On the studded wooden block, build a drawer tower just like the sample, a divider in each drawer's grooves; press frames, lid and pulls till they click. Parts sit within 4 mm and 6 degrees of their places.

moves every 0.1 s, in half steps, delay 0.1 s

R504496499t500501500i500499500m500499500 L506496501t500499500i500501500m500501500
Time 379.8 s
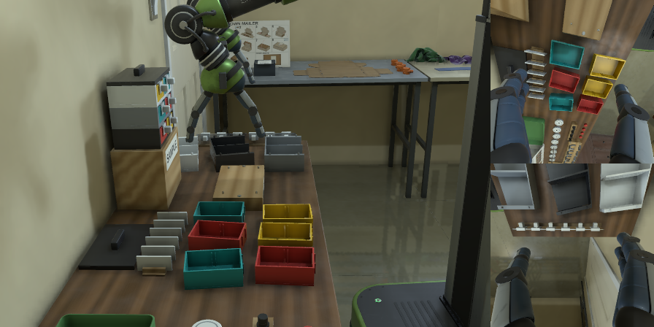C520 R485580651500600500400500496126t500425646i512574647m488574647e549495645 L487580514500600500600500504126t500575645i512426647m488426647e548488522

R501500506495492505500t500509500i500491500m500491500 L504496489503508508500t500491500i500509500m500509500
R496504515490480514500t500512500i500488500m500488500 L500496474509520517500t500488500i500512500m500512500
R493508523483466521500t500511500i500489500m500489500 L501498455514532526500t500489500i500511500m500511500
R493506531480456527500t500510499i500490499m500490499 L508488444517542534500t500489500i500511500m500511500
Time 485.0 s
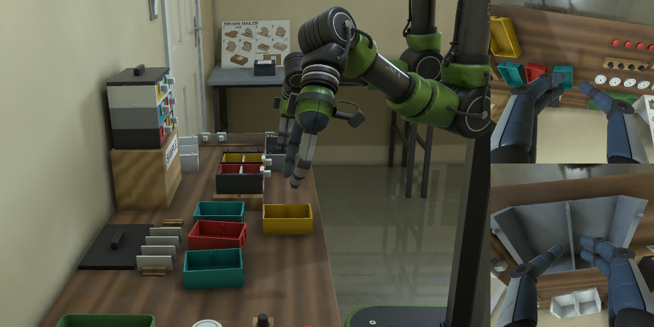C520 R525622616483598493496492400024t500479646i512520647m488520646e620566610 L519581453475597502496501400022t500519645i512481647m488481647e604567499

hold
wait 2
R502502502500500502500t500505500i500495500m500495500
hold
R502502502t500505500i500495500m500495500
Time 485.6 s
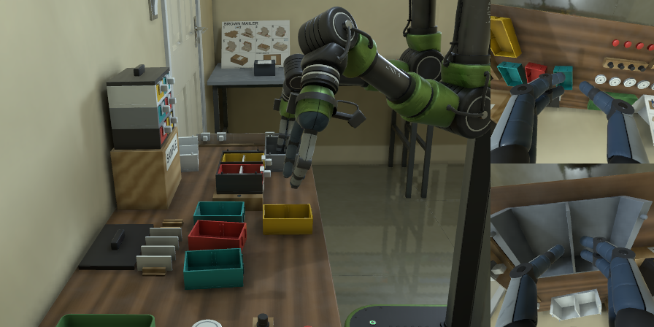C520 R525623616482598493496492400022t500480646i512519647m488519646e620566610 L519581453475597502496501400022t500519645i512481647m488481647e604567499

Rt500505500i500495500m500495500
Rt500505500i500495500m500495500
R502500500t500505500i500495500m500495500
Rt500505500i500495500m500495500
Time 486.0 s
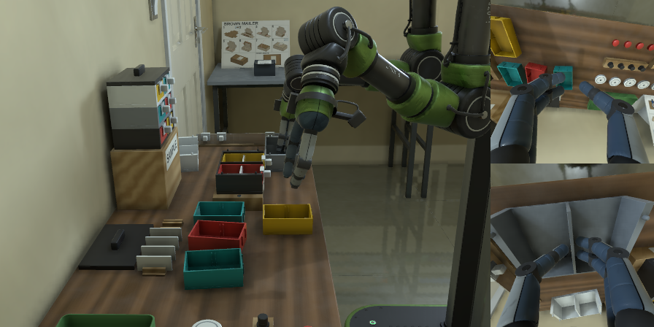C520 R525623616482598493496493400009t500487646i512513647m488513647e620566610 L519581453475597502496501400022t500519645i512481647m488481647e604567499

Rt500505500i500495500m500495500
Rt500505500i500494500m500495500
R500496500498500500500t500506497i500495498m500496498
R500474500t500518490i500486493m500487493
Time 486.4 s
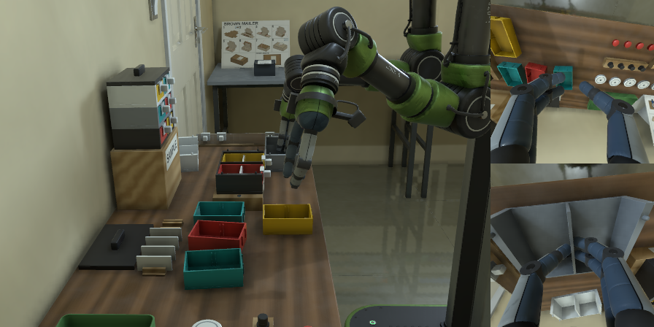C520 R525623616482598493496493400001t500491646i512509647m488509647e620566610 L519581453475597502496501400022t500519645i512481647m488481647e604567499

R498448502t500528481i500478487m500478487
R490416504t500530479i500476485m500475486
R481396507t500529480i500475485
R463388512498500500500t500528481i500475486
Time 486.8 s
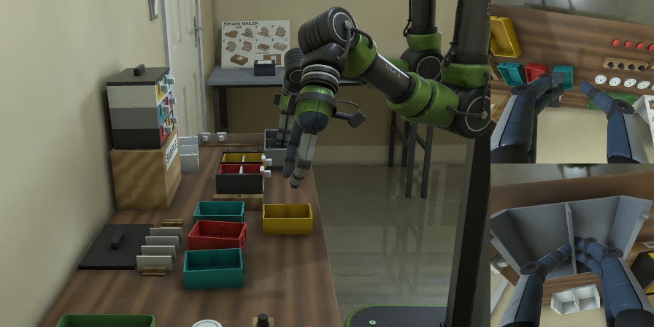C520 R524617616482598493496492400000t500493644i512508646m488508646e620567610 L519581453475597502496501400022t500519645i512481647m488481647e604567499

R448390516
R428398521
R413410526
R405420527498500500500
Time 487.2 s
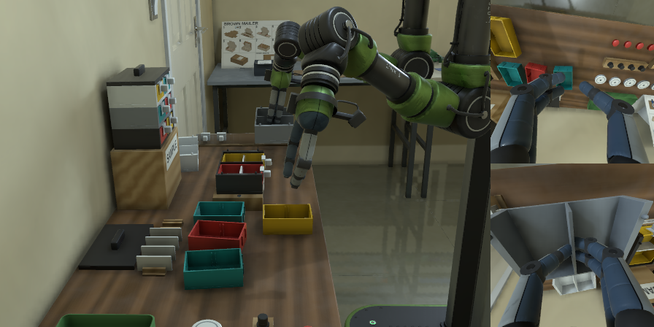C520 R517600618482598492496491400000t500493644i512508646m488508646e610567609 L519581453475597502496501400022t500519645i512481647m488481647e604567499

R405434529
R415456525
R430480521
R455494513
